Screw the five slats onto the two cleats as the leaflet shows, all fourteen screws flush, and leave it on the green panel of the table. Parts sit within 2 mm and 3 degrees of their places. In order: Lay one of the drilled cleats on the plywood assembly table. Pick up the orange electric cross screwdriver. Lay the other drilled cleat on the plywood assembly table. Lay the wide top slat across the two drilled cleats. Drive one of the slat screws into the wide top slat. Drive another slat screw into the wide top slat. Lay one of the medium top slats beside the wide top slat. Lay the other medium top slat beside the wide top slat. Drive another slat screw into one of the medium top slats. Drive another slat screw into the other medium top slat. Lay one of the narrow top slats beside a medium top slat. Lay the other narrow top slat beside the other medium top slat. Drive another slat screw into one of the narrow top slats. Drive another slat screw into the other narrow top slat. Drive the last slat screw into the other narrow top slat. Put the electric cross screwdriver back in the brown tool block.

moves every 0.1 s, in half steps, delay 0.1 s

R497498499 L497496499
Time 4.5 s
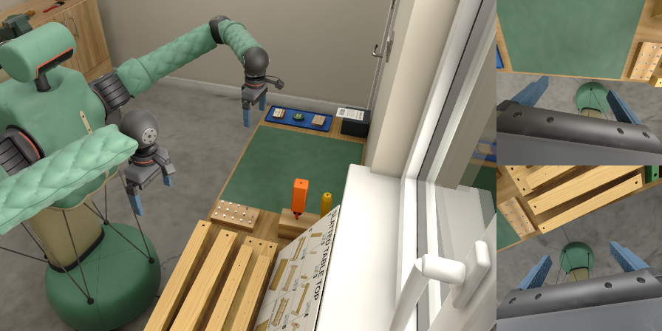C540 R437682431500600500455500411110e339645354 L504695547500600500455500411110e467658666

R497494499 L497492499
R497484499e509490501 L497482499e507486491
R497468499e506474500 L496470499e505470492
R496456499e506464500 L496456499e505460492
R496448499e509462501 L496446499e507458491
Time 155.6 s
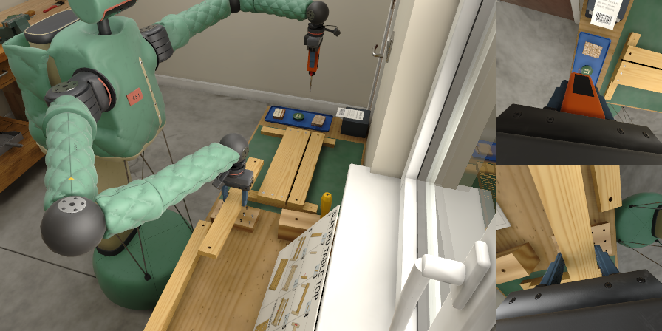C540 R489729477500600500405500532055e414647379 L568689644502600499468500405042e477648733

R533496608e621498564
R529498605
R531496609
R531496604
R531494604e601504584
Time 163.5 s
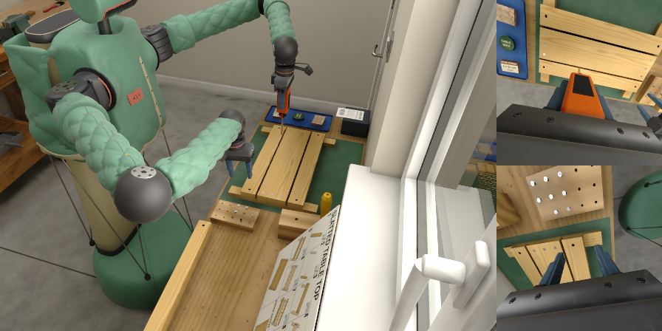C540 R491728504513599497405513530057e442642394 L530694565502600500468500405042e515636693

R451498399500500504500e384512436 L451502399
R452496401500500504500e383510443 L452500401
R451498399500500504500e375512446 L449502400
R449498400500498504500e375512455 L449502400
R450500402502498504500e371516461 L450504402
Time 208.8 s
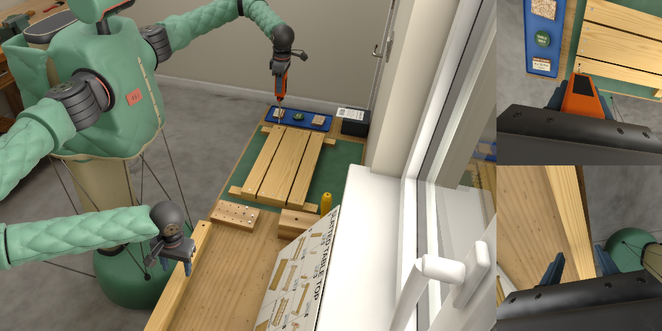C540 R448737414500600500404500527057e331658374 L531698605502600499468500405042e489649724

L498494501
hold
L500502500
L502516499
L501524497
L498522501
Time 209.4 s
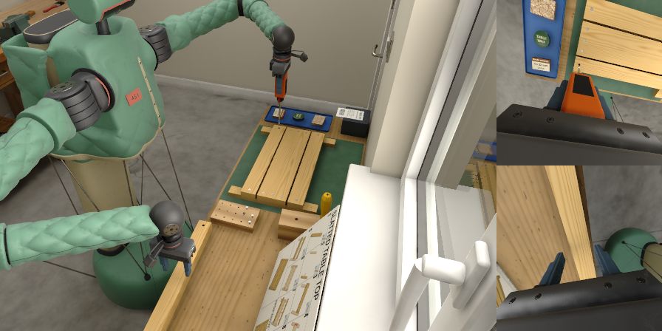C540 R448737414500600500404500527057e331658374 L531700604502600499468500405042e490649724

L496518502
L497518503
L498518501
L498518501
L498512501
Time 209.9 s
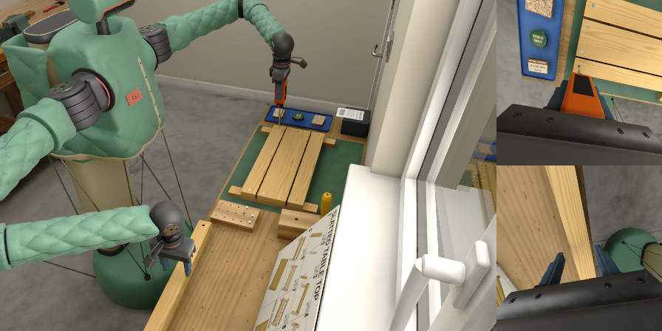C540 R448737414500600500404500527057e331658374 L531706604502600499468500405042e490652724

L499508503
L499504503
hold
hold
hold
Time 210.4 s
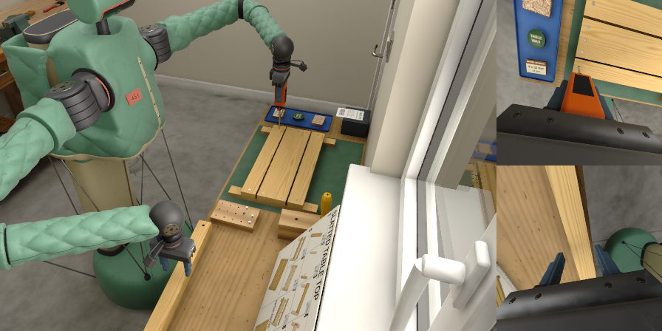C540 R448737414500600500404500527057e331658374 L531708604502600499468500405042e490652724

L498502501
L498508501
L498512501
L497514503
L499516503
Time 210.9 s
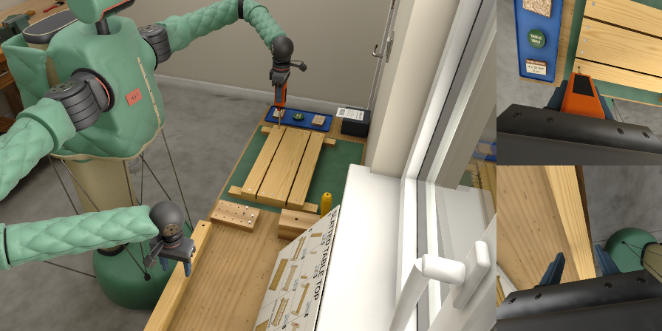C540 R448737414500600500404500527057e331658374 L531709604502600500468501405042e490652724

L499516503
hold
L499516503
hold
L498516501
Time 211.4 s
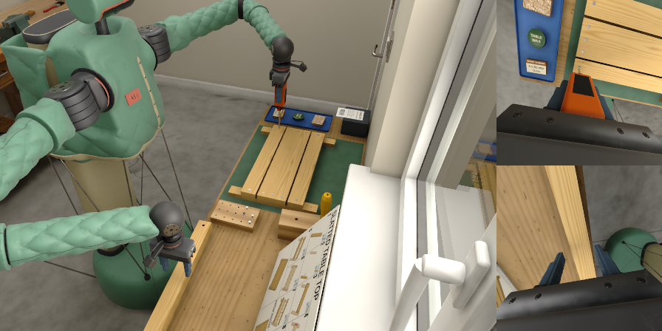C540 R448737414500600500404500527057e331658374 L531709604502600500469501405042e490652724

L498516501
hold
L499516503
hold
hold
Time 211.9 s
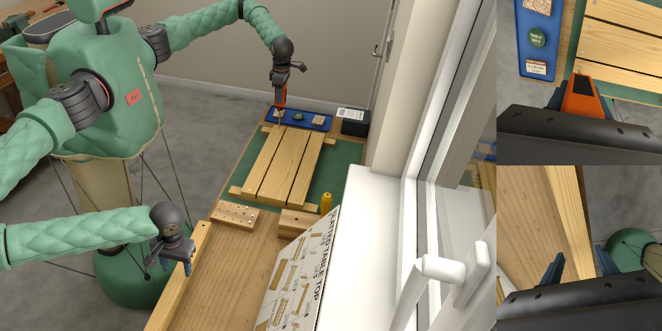C540 R448737414500600500404500527057e331658374 L531709604502600500469501405042e490653724

L498516501
hold
hold
hold
L499516503
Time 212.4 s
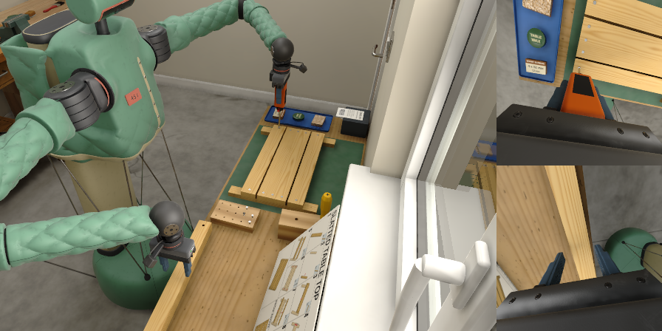C540 R448737414500600500404500527057e331658374 L531710604502600500469501405042e490653724

hold
hold
L498516501
hold
hold
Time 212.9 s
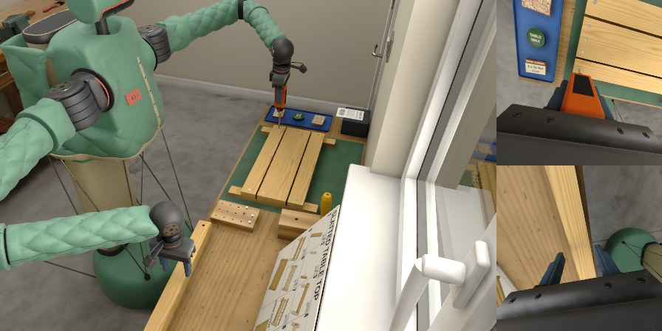C540 R448737414500600500404500527057e331658374 L531710604502600500469501405042e490653724

L498516501
hold
hold
L499516503
hold
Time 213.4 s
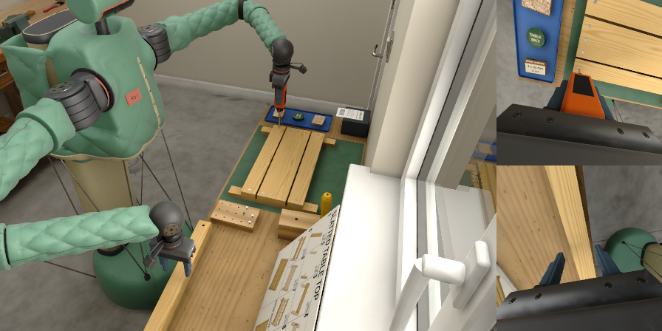C540 R448737414500600500404500527057e331658374 L531711604502600500469501405042e490653724

hold
L498516501
hold
hold
R497516503 L498500501
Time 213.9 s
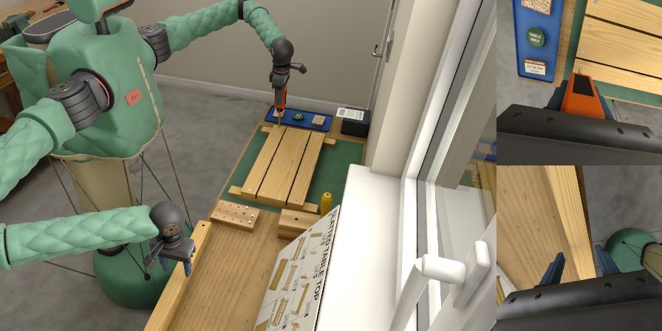C540 R448737414500600500404500527057e331658374 L531711604502600500470501405042e490653724

R497534503 L499484503
R496542502 L498466501
R496536500 L496452502
R496524502 L498440505
R496518502500500500460 L506430513
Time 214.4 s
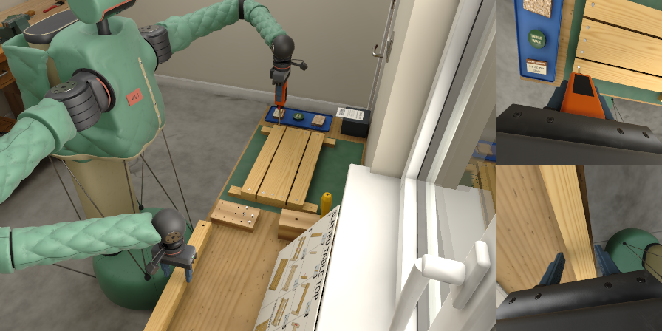C540 R448745414500600500404500527057e332659373 L532706604502600499468500405042e490652724

R498508501500500500460 L527432532
R498502501500500500460 L547442551e482486514
R499498503500500500460 L561462569e476494520
R499498503500500500490 L567480577e477500517
R499498503500500500490 L569490581e477502517
